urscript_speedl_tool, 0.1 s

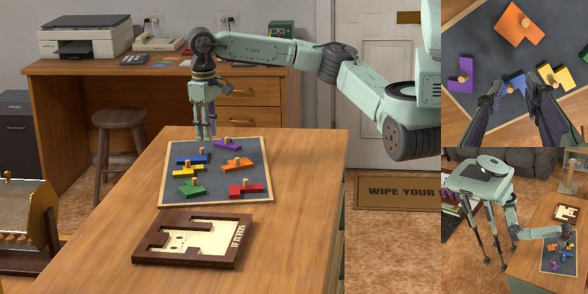R -71 662 1830, 1 100 -1, -50 0 -87, 34. Base. Camera 757, -2 36 93, 100 6 0

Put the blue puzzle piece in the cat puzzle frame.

speedl(in_tool([-0.061, -0.017, 0.051, -0.01, -0.03, 0.07]), a=5)
rq_move(182)
set_base([0.000, 0.000, 0.00])
